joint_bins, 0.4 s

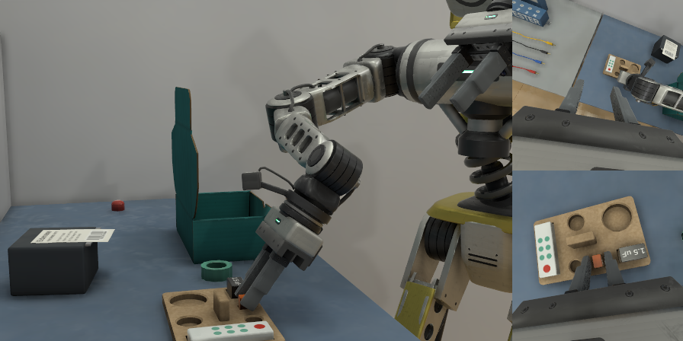R joints 74 2 -90 60 -139 82 93, 602 -32 30, 51 -27 -82, -48 -88 0, 24. L joints 85 58 -59 121 -108 80 40, 490 184 301, 66 -25 -71, -35 -94 0, 47. Torso joints 377. Base. Camera 1134 563 329, -67 -73 -16, -74 68 0

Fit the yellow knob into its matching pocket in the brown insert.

142 140 138 141 140 140 118 62 117 113 119 137 112 120 136 108 128 128 128 128
